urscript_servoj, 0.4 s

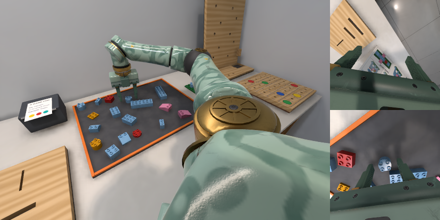R joints 100 80 -74 88 -132 117 22, 523 -537 32, 0 -1 -100, -81 -59 1, 58. L joints 151 29 -100 98 163 -116 106, 511 110 236, 1 0 -100, 0 100 0, 110. Torso joints 111. Base. Head -73 39. Camera 207 -82 388, 23 -74 -64, -96 -29 0
servoj([1.7461, 1.3933, -1.2835, 1.5332, -2.3037, 2.0367, 0.3895]) # right
rq_move(122) # right
servoj([2.6355, 0.4996, -1.7490, 1.7076, 2.8530, -2.0237, 1.8560]) # left
rq_move(0) # left
set_torso([0.111])
set_base([0.000, 0.000, 0.0000])
set_head([-1.2728, 0.6882])

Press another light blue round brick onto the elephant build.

servoj([1.7230, 1.3931, -1.2836, 1.5318, -2.2880, 2.0015, 0.4053]) # right
